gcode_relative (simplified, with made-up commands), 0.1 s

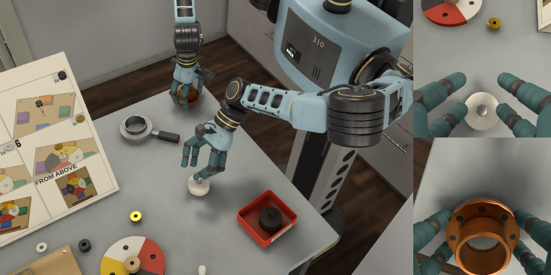R 342 -237 26, 0 0 -100, 89 46 0, 59, tips 19 -37 131, 19 38 131, -19 39 131, -19 -37 131. L 491 67 101, 64 9 -77, 13 -99 0, 31, tips 19 23 131, 19 -24 131, -19 -23 131, -19 23 131. Camera 796 586 945, -35 -54 -77, -85 52 2

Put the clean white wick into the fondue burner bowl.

T1 G91 G1 X0.0 Y0.0 Z0.0 A0.0 B0.0 C0.0 S44.3
T2 G91 G1 X0.1 Y-0.5 Z-6.0 A0.0 B0.0 C0.0 S30.9
